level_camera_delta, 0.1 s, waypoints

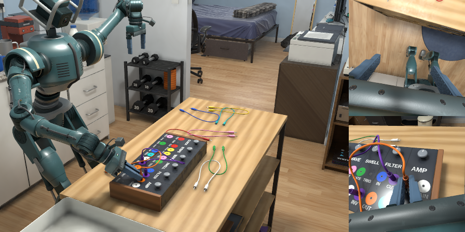R -122 742 1147, 79 61 0, 0 0 -100, 11. L -184 468 1870, 0 100 0, -45 0 -89, 110. Base. Camera 1621, 0 41 91, 100 -1 0

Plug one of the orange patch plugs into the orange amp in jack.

R499525500501500504489 L503501497500500500500 B500500500
